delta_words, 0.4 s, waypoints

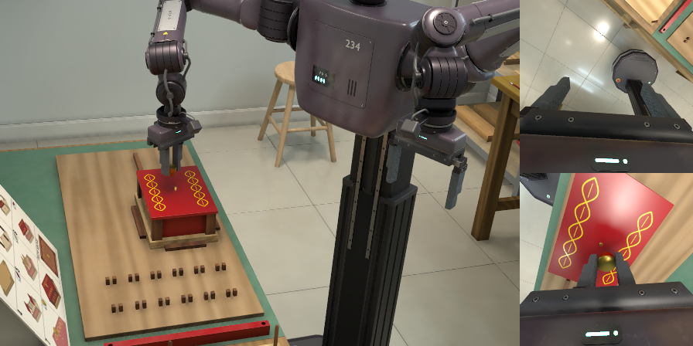R -158 940 1701, 0 100 0, -67 0 -75, 26. L 323 678 1203, 0 100 0, -74 0 68, 110. Base. Camera 1103, 3 48 87, 100 -6 0

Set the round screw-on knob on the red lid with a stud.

R right 11 down 27 away 2 ccw 13 close 26 L right 0 B500500500
